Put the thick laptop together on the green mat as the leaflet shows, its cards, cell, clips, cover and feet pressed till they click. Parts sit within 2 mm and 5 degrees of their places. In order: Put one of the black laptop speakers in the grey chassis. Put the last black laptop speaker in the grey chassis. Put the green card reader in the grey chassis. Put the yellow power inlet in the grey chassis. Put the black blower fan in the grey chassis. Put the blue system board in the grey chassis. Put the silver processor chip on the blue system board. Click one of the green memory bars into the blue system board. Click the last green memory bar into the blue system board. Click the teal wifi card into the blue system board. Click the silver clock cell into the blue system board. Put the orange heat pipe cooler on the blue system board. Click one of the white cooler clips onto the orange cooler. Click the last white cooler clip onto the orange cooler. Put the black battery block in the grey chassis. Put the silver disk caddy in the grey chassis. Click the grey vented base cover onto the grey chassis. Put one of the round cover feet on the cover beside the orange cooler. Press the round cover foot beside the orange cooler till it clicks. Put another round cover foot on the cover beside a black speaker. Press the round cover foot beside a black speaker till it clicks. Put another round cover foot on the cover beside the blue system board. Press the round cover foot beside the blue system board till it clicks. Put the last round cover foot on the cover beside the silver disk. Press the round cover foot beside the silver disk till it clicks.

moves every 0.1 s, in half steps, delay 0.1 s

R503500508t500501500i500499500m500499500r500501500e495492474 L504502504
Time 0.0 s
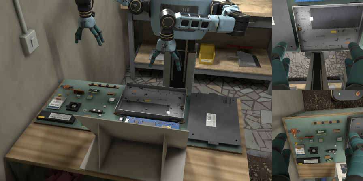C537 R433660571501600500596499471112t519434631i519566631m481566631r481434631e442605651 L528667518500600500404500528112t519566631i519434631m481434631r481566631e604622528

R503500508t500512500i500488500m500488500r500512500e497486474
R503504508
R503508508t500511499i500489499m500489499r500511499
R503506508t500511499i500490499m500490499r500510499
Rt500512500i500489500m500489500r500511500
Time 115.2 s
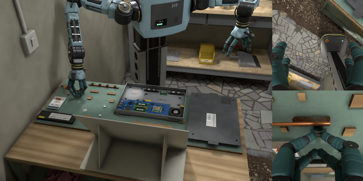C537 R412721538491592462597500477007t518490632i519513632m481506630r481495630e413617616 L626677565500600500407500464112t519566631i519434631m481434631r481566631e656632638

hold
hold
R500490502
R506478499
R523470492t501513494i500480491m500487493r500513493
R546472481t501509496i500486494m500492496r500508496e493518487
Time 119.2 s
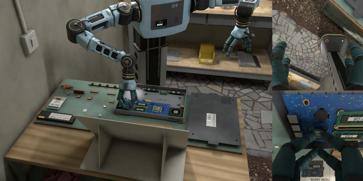C537 R480718508491592461597500477007t518491632i519514632m481506630r481494630e419642565 L626677566500600500407500464112t519566631i519434631m481434631r481566631e656632638

Rt501510496i500485494m500491496r500509496
Rt501511495i500483493m500489495r500511495
R498512502t501512495i500481492m500487494r500513494
R498504502t501514494i500479491m500485493r500514493
R496502502t501515493i500477490m500484491r500516491
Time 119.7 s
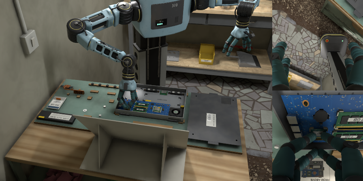C537 R480719508491592461597500477007t518490631i519514632m481506630r481495630e420641564 L626677566500600500407500464112t519566631i519434631m481434631r481566631e656632638

hold
hold
hold
R498502504t500513494i500479491m500486493r500514493
R498500504t500507497i500487495m500495497r500505497
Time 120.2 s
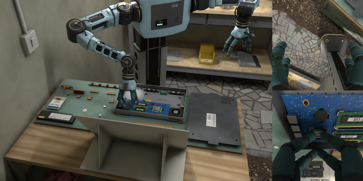C537 R480719508492592462597500478007t518490632i519513632m481505630r481495630e419641564 L626677566500600500407500464112t519566631i519434631m481434631r481566631e656632638

Rt500499499i500497498m500505500r500495500
Rt500496499i500500499m500508501r500492501
R498498502
R498496502
hold
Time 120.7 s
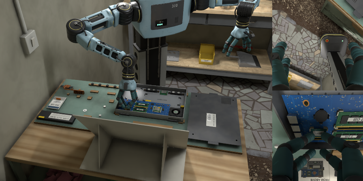C537 R480718508491592462597500477011t518487631i519514631m481512631r481488631e419641564 L626677566500600500407500464112t519566631i519434631m481434631r481566631e656632638

hold
hold
R494486505500502500500m500499500
R486474503502506500500t500503499i500494498m500494498r500505498
R462464504504520500500t500499500i500499500m500499500r500500501
R434466505508534497500t500503499i500494498m500495498r500506498
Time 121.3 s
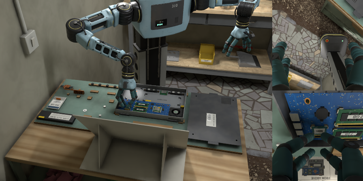C537 R479716508491592462597500476010t518487630i519513631m481512631r481487631e419640565 L626677565500600500407500464112t519566631i519434631m481434631r481566631e656632638

R400478504512550495500t500499501i500502501m500503501r500498501
R376492505515560492500
R362508504515566492500
R360518506515568490500
R358524506513570489500
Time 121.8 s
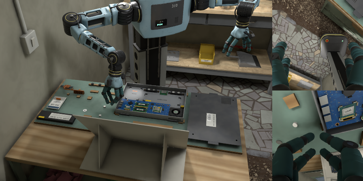C537 R459712509484595475583500445009t518487631i519512631m481512631r481488631e413636575 L626677566500600500407500464112t519566631i519434631m481434631r481566631e656632638

R360526506513570487500
R366526506511566487500
R376526507509560489500
R402520506505548491500
R428516505503534494500
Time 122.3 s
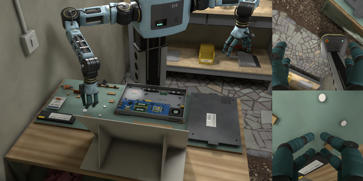C537 R431717510485599492547500412010t518487631i519512631m481513631r481487631e411633583 L626677565500600500407500464112t519566631i519434631m481434631r481566631e656632638

R460510504500520498500
R482506504500508500500
hold
R500500504
hold
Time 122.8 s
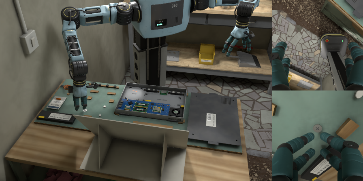C537 R421719510487599496533500406010t518487631i519512631m481513631r481487631e411633583 L626677565500600500407500464112t519566631i519434631m481434631r481566631e656632638

hold
hold
hold
R502500504
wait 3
R502510502
R502520502
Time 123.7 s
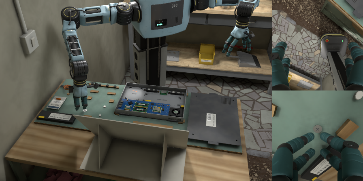C537 R421719510486599496533500406010t518487631i519512631m481513631r481487631e411633583 L626677565500600500407500464112t519566631i519434631m481434631r481566631e656632638

R502524502500500498500
R500522504
R500518504
R500514504
R500510504
